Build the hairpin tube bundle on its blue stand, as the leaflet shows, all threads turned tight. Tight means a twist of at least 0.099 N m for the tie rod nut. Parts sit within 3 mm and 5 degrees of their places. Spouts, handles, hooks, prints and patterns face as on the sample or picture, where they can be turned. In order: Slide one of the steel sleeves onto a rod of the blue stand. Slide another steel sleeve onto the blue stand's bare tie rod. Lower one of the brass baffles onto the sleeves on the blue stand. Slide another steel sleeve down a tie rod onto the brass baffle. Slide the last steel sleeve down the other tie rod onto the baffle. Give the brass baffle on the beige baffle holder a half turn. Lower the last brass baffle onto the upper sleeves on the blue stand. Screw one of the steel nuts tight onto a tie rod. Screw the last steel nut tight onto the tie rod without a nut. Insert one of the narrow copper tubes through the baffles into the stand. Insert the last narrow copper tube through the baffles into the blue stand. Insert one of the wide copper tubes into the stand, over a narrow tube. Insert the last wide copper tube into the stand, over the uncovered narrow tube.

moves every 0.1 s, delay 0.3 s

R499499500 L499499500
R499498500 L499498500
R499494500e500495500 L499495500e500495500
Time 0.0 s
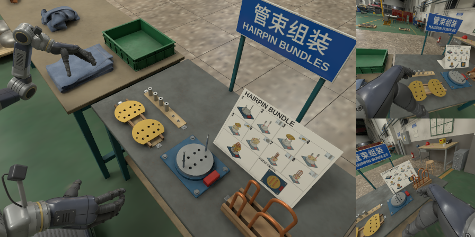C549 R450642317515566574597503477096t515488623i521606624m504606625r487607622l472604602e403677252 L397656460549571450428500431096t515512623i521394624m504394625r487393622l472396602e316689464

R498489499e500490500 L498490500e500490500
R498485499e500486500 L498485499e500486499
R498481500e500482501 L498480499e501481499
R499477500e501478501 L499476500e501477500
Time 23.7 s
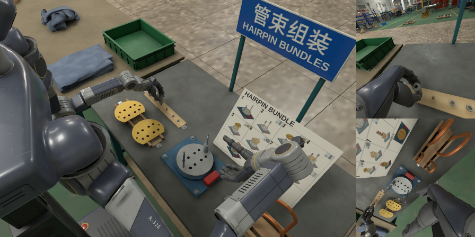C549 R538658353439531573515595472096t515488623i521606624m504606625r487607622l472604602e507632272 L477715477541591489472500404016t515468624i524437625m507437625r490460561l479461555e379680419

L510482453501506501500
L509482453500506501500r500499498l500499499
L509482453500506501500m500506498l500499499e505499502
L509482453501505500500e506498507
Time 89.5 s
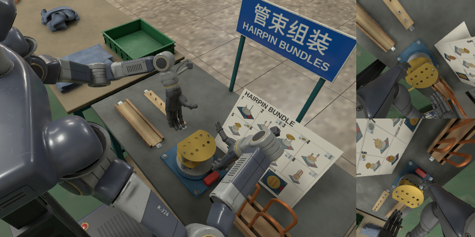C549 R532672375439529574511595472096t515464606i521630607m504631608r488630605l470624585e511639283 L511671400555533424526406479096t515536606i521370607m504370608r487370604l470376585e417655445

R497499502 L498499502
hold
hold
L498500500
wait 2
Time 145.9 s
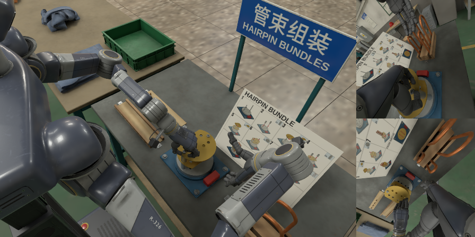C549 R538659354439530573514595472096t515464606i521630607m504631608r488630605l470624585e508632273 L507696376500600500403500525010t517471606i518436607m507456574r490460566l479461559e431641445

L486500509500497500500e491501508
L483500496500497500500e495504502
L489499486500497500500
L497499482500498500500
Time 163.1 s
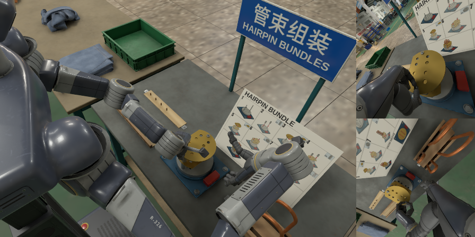C549 R538659354439530573514595472096t515464606i521630607m504631608r488630605l470624585e508632273 L505697379500600500471500404002t518466606i518442608m507456569r490460561l479460555e445649411

L499503501500527500500e491502525
L500503501500534500500
L500503501500535500500m500499498r499499499l500499499
L500503500500535500500e486499531
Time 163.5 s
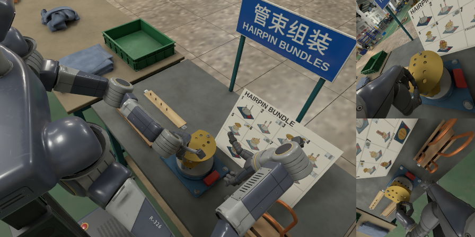C549 R538659354439530573514595472096t515464606i521630607m504631608r488630605l470624585e508632273 L505697379500600500458500409002t518466606i518442608m507456565r491459558l479460552e444649413

L500503500500534500500
L500503500500534500500i504517489r500499499
L500503500500535500500e485493528
L500503499500536500500
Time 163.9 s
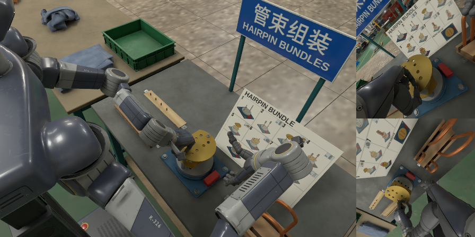C549 R538659354439530573514595472096t515464606i521630607m504631608r488630605l470624585e508632273 L505697379501600500418500442002t519466606i518442608m507455563r490458557l478459551e439649427

L500503499500535500500
L500503498500535500500
L499503498500535500500e494483518
L499503498500535501500
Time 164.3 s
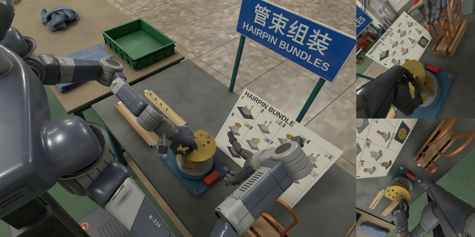C549 R538659354439530573514595472096t515464606i521630607m504631608r488630605l470624585e508632273 L506697380501600500401501490003t521467606i518442608m507455563r490458556l478459551e432646439

L499503499500533500500
L498502499500521499500
L498502499t498483491r500499500
hold
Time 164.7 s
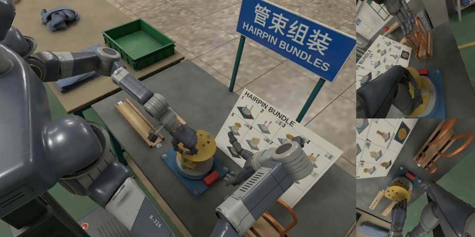C549 R538659354439530573514595472096t515464606i521630607m504631608r488630605l470624585e508632273 L506697379500600500408500540003t521466606i518443608m507455563r490458556l478459551e429640447

hold
Lt498491496i502509495
Lt501500500i500501500r500501500
L498501499t501502500i500499500
Lt501504501i500497500
Lt500505501i500496500
Lt499505501i499493500m500501503r500501502l500501501
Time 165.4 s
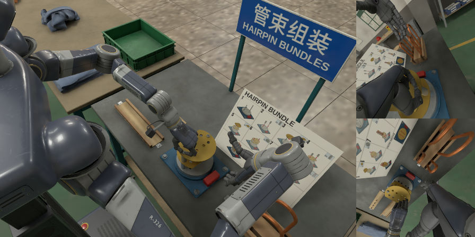C549 R538659354439530573514595472096t515464606i521630607m504631608r488630605l470624585e508632273 L506697379501600500414501551003t521467606i518443608m507455563r490457556l478459551e429637448

Lt497505501i499492500m500501507r500501504l500501504
Lt496504500i499494500m500502507l500501503
Lt496503500i499496500m500500506r500501506l501501505
L499500501t497499500i499499500m499500505r500501506l501501505
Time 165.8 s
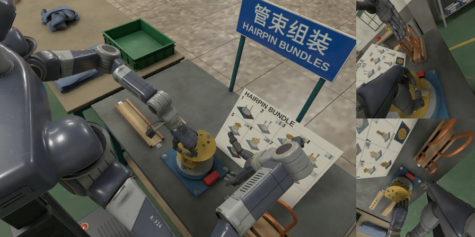C549 R538659354439530573514595472096t515464606i521630607m504631608r488630605l470624585e508632273 L506697379501600500414501551010t521471606i518437607m507456565r490459557l478459552e429637448

L499499501t499495499i500504499
L499498501500500500500t501489497i502510497m500500499r500500499l500500499
L499496500t502485494i502514494m500500497r500500497
L498493500m500500497l501500497
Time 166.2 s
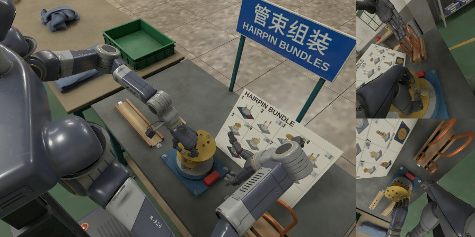C549 R538659354439530573514595472096t515464606i521630607m504631608r488630605l470624585e508632273 L506697379501600500414500551014t517473606i517433607m506457573r490460565l479461558e429637448

L499492499t500505501i499493503m500500502r500500502l500500502
L499493499t500507502i498492504m500500502r500500502l500500502
Lt500509503i499492504m500500502r500500502
Lt500503501m500500502r500500502l500500502
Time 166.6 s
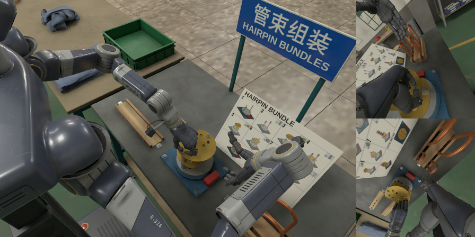C549 R538659354439530573514595472096t515464606i521630607m504631608r488630605l470624585e508632273 L506696379500600500414500551000t518463604i519443604m506457570r490460562l479461556e429637449

hold
hold
L498501500500492500500t500499500i500502499
L498502500500484500500t500496499i500505498m500500498r500500498l501500498
L497502500500481500500t500499499i500502499m500499500r499500500l501500499e502507495
